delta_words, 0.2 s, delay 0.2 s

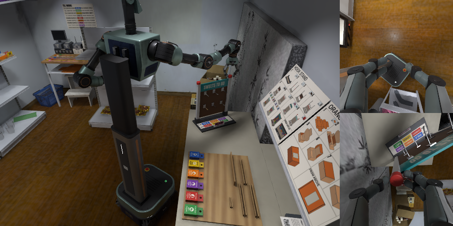R 448 695 1582, 0 100 0, -99 0 13, 32, tips 0 -25 146, 12 24 147, -12 24 147. L -468 906 1523, -32 93 -18, 10 22 97, 39, tips 0 29 146, 12 -28 146, -12 -28 147. Base. Camera 1878, -2 55 84, 100 3 0

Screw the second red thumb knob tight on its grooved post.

R away 1 ccw 9 close 5t500504500i500497500m500497500 L right 0 open 1t500500500i500500500m500500500 B500500500
